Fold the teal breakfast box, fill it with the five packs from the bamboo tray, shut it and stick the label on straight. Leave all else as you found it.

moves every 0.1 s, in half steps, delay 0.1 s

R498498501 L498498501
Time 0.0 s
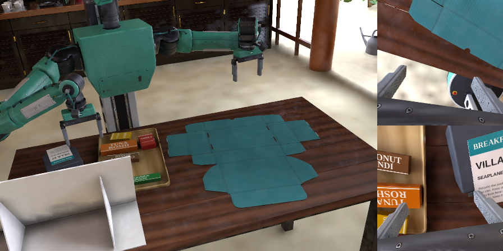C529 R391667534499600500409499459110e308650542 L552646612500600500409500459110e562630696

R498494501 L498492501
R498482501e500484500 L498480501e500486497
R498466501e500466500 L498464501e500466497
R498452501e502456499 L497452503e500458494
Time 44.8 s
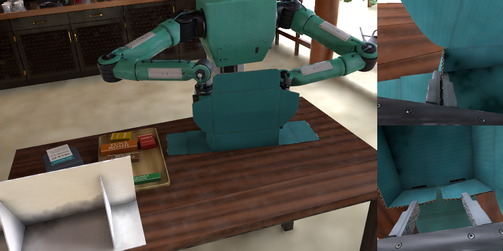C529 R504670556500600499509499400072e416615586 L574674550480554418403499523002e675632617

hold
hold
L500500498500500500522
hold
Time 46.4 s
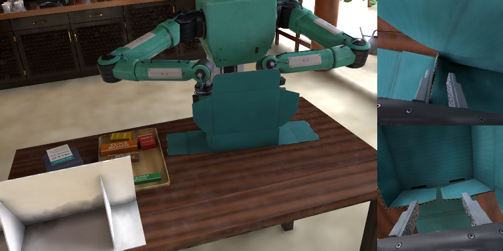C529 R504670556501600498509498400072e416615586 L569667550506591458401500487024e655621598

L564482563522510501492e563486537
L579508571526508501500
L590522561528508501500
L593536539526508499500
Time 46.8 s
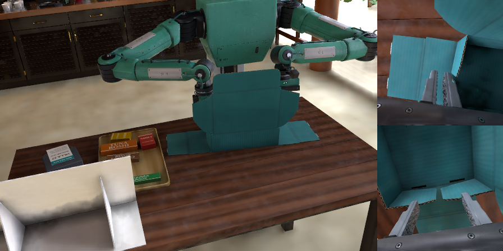C529 R504670556500600498509498400072e416615586 L583664562502597474400501495010e667617604

L597546518522506499496
L598550508522504501500
L597550504522504501495e547500553
L585544504518504500500
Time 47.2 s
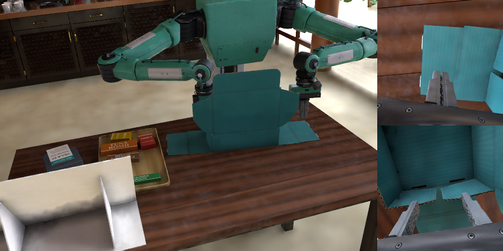C529 R504670556500600498509498400072e416615586 L603674566500600491400500499000e681619618

L569534504514502500500
L541522503
L516508500504500500500
hold
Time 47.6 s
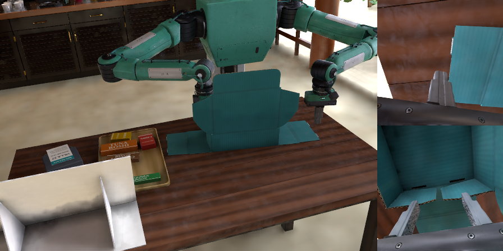C529 R504670556500600498509498400072e416615586 L616680567500600499400500501000e687619626

hold
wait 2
L498500500
L496500499
hold
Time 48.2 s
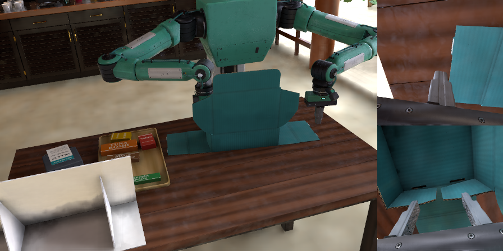C529 R504670556500600498509498400072e416615586 L616680566500600500400500501000e687619626

hold
hold
L500522502
L500542504
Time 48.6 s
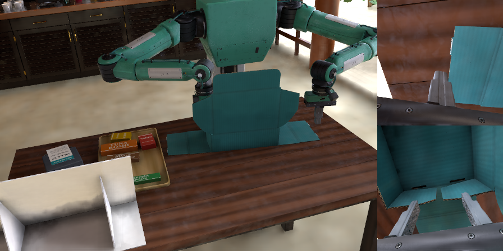C529 R504670556500600498509498400072e416615586 L615680566500600500400500501000e687619625

L496544502
L492532499
L484518498
L478508499496502500500
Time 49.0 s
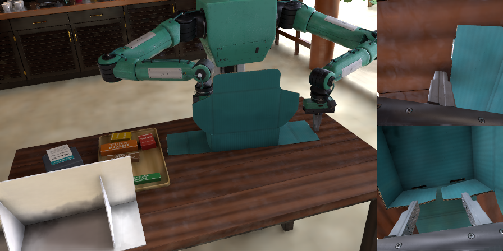C529 R504670556500600498509498400072e416615586 L615688567500600500400500501000e686623625

L478500499484502500500
L484488500472500499500
L490480499464500498500
L490474499462502499500
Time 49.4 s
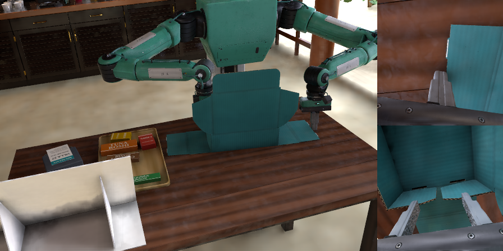C529 R504670556500600499509499400072e416615586 L613686566503599486400503501000e686623626

L488476499462502499500e517498524
L488478499464498502500e515500524
L486480504478484517500e516506528
L487484506492474531500
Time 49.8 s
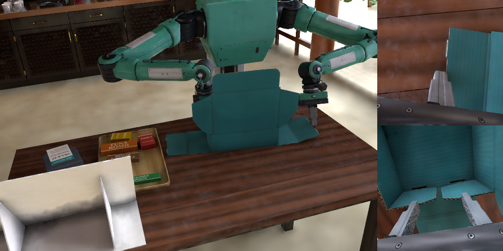C529 R504670556500600499509499400072e416615586 L612682566504592461400503498000e690623632

L486484504497490539500
L486478502497512543500
L482466498495524545500
L473456497493528543500
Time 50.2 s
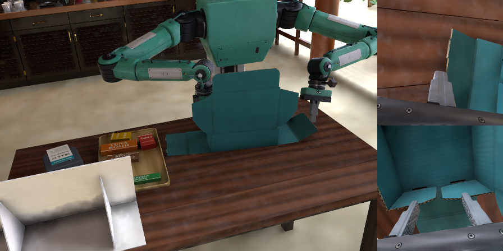C529 R504670556500600499509499400072e416615586 L610678567479589459403475495000e695624642

L463444495493526537500
L451438494492522531520
L444440491495514521500e496490480
L442446489497506510540
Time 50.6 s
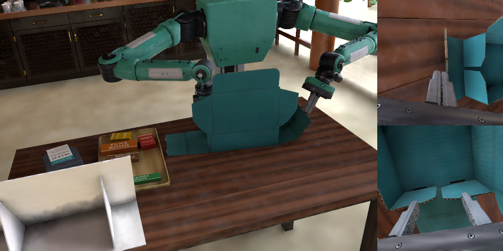C529 R504670556500600499509499400072e416615586 L602666565450577460414451513012e699621649

L436454490500502504525
L430466491500502502530
L426480487
L422492488500500498514
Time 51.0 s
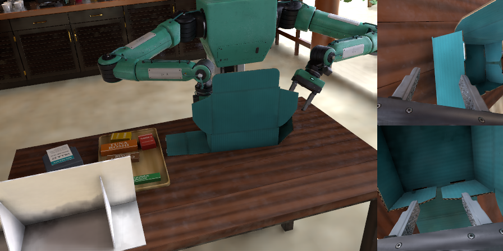C529 R504670556500600499509499400072e416615586 L589658563447575461416449516070e695620639

L418506488
L420516492500498496505e445520434
L441522497500498496500e458514453
L466526502499498494503
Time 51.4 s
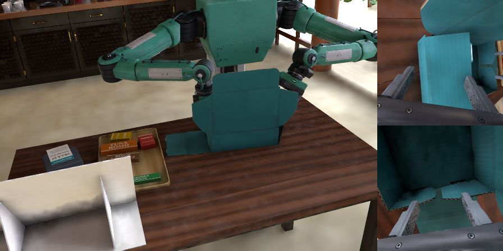C529 R504670556500600499509499400072e416615586 L572659560449576461415450515085e684624624

L480534502499496488500
L482536500494494485500
L488524499
hold
